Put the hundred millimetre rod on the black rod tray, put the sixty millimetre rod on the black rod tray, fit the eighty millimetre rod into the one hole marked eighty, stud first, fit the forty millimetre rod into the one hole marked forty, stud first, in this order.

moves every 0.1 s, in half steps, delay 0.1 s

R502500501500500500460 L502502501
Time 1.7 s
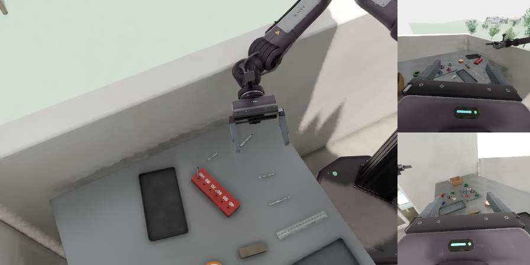C560 R538699357512507401401508489110e595658464 L655678272402507517517502598110e766707310

R497498503503504499460
R491496505510512497460
R480498512519526495500
R468500515528540494465
R459512518532548491500
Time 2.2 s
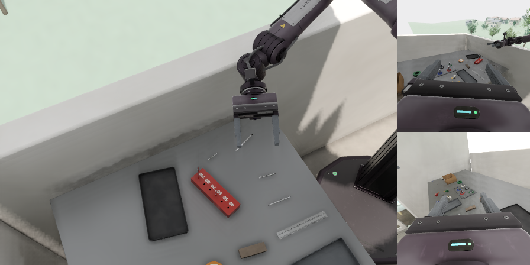C560 R532698360489524403402513514060e601653467 L655678272402507517517502598110e766707310

R456532519534554490500e525478512
R453554520533556492500e509488504
R453574520531558493500e489496496
R453596522529560492500e465508484
R453614522528560494500e446518474
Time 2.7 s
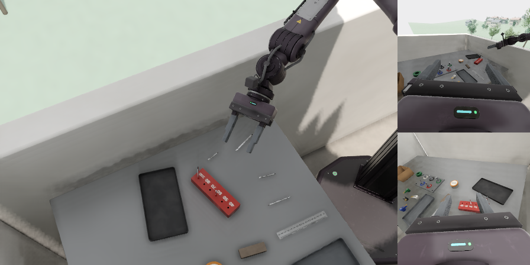C560 R520715364450550429422510562060e600651467 L655678272402507517517502598110e766707310

R455616517525552497500e429524457
R458606507520542499500e421524445
R465574501513528501500
R477536498506514502500
R491514496
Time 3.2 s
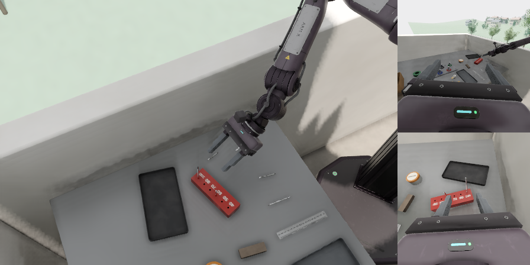C560 R510737366431559458447500585060e583655456 L655678271402507517517502598110e766708310

hold
hold
R500500500
R500500500500500500472
R491504496
R476510490e475490477
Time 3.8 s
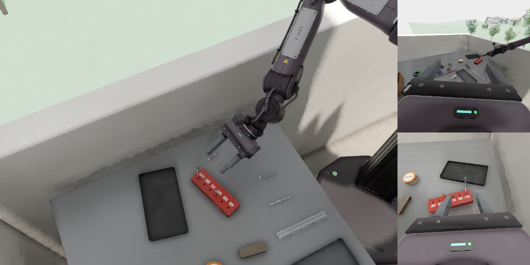C560 R509738366431559458448500585060e581655455 L655678272402507517517502598110e766708310

R463516485e462488461
R456522481e456490453
R464522484e465494458
R478514489
R493506495498500499500
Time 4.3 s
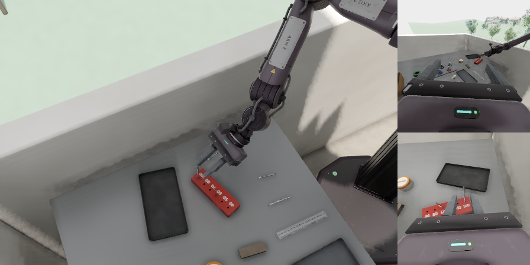C560 R499743361431559458448500585032e572653444 L655678271402507517517502598110e766707310

hold
R501502503
R501502503500500500468
hold
R502500501
hold
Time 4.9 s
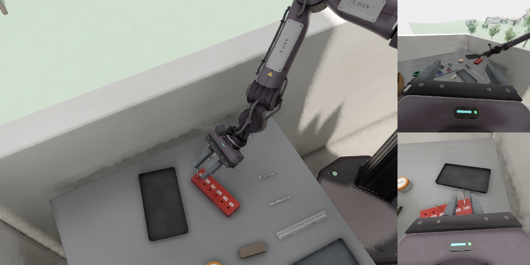C560 R498743361432559457447501585032e572653444 L655678272402507517517502598110e766707311

hold
hold
hold
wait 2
R502500501
hold
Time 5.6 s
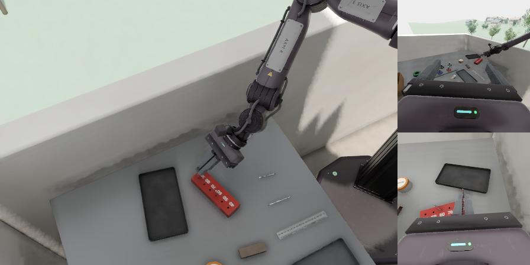C560 R498743361431559458448500585003e572653444 L655678272402507517517502598110e766707310

R502500501500500500500
hold
R502496501
R502486501
R502472501
R502464501
R501462503
R502468501
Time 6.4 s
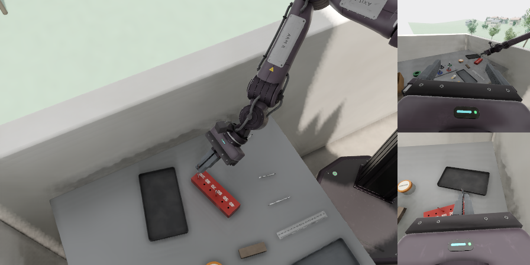C560 R498737361431559458448500585003e575653448 L655678272402507517517502598110e766707310

R500476500495504496500
R493484497482514485500
R484490496469524470500
R478506491455538456500e491514490
R472520489444550446500e482518476
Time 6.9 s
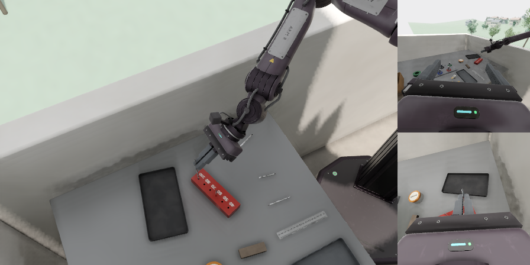C560 R495732360437563456467530590003e575654448 L655678272402507517517502598110e766707310

R468526488442556441500
R468526489445558438500
R469526490448560436500
R470524488448562436500
R470524488452564436500
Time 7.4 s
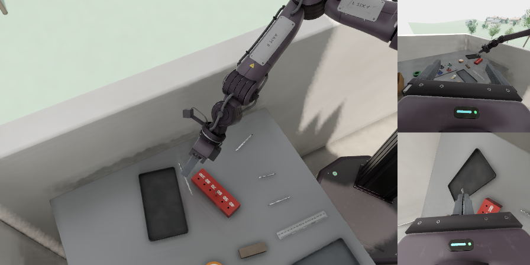C560 R486739356449572452537568563003e567655437 L655678272402507517517502598110e766707310

R468524488455564435500
R468526488459566435500
R469528490462568433500
R470526488466570433500
R472526489469566436500
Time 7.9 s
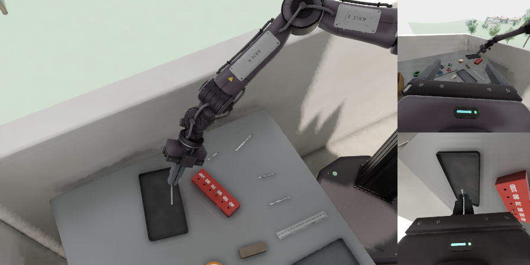C560 R477746353465578448593537494003e560655419 L655678272402507517517502598110e766707310

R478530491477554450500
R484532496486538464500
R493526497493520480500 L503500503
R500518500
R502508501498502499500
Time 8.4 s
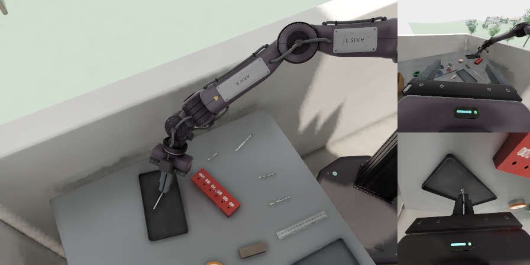C560 R472754351475581447590500457003e558662406 L655678272402507517517502598110e766707311

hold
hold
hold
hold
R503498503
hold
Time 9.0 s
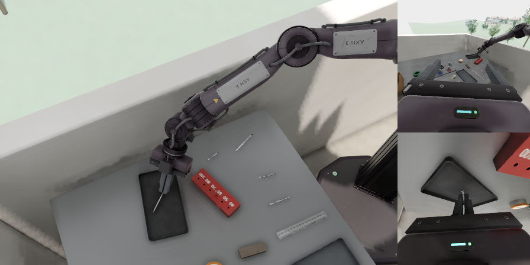C560 R472754351475581447590499456003e558662407 L655678272402507517517502598110e766707311

hold
R502502501
R502510501
R502518501
R502520501
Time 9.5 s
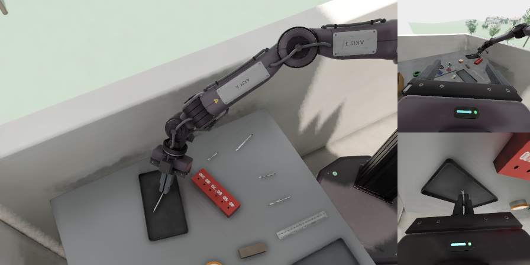C560 R472756351475581447590499456003e558664406 L655678272402507517517502598110e766707311

R502518501501500503513
hold
R504504501
hold
hold
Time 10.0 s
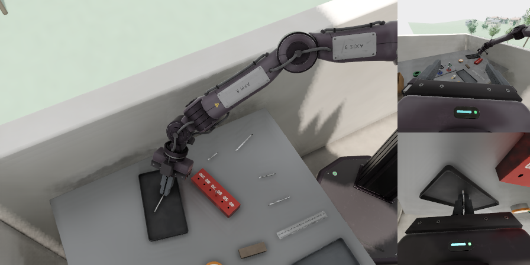C560 R472759351474581447590500456014e558665405 L655678272402507517517502598110e766707311

hold
hold
hold
R502490505
R506478507499500502524
R515464510505490510500
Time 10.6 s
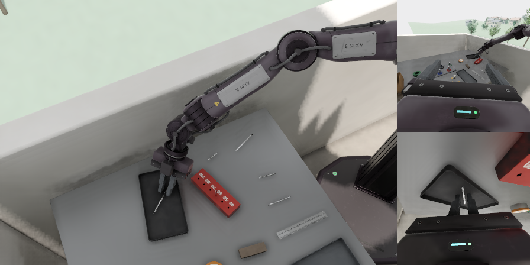C560 R473757352474580447590501456016e558663407 L655678272402507517517502598110e766707311

R530456512510478523500
R548456508518460541500
R561462504529444557500
R568468501535438563500
R571474500540436563500
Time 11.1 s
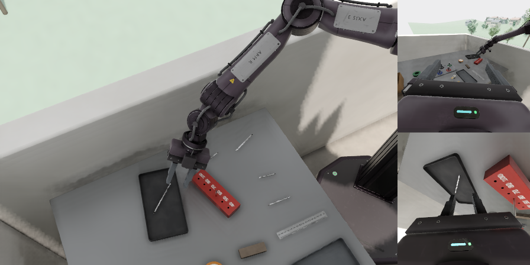C560 R486746353461578451589545499040e564654430 L655678272402507517517502598110e766707311

R571480500546434563500
R569484499548436564500
R569488499551438563500
R568492501556440561500
R568498501559442558500
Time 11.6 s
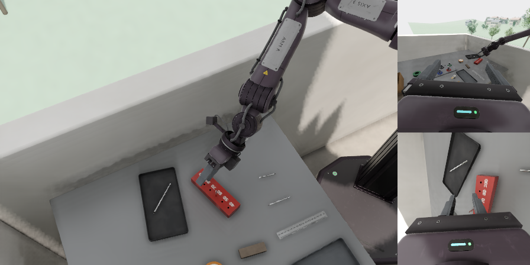C560 R505741353443571459531565569040e571653443 L655678272402507517517502598110e766707310

R568502501562444556500
R568508501564446555500
R564512501564450551500
R548514497557458542500
R526516495544470530500
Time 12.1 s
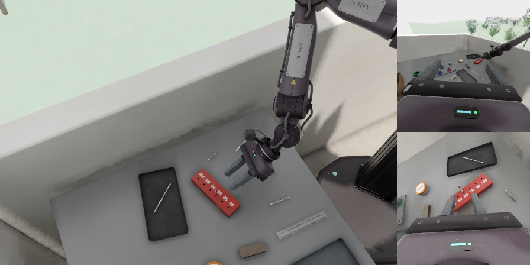C560 R522743353428561468465509593040e569651440 L655678272402507517517502598110e766707310

R507512494523484518500
R495508496508494507500
hold
hold
R500500500
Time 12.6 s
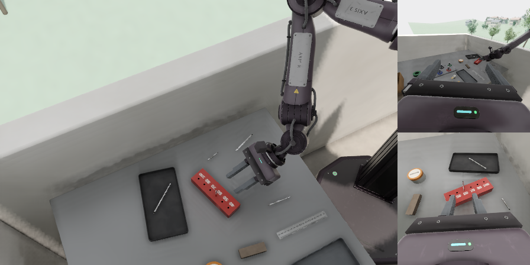C560 R522745352426560468461500592040e567653437 L655678272402507517517502598110e766707311

hold
R498502499500500500492
R487506495
R475512488
R464518484
